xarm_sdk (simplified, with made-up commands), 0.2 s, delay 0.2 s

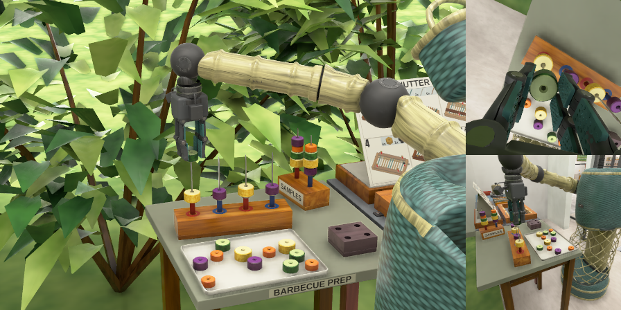R 825 291 232, 0 0 -100, 11 -99 0, 32. Camera -918 760 891, 89 -30 -35, -32 -95 -1
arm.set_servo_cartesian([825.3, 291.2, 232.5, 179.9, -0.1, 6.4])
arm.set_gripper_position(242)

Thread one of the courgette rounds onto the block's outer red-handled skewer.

arm.set_servo_cartesian([825.4, 291.9, 210.8, 180.0, -0.1, 6.5])
arm.set_gripper_position(230)
